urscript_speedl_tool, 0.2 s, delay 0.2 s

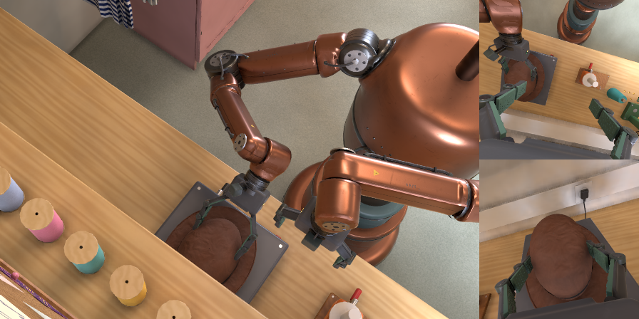R 67 1463 363, -47 58 -66, -81 0 58, 117. L 253 1219 302, 0 100 0, 82 0 -58, 138. Camera 1650, 8 92 37, 100 -9 0

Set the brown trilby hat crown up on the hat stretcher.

speedl(in_tool([-0.030, 0.000, 0.026, 0.02, 0.04, -0.02]), a=5) # right
rq_move(50) # right
speedl(in_tool([0.000, 0.000, 0.000, 0.00, 0.00, 0.00]), a=5) # left
rq_move(0) # left
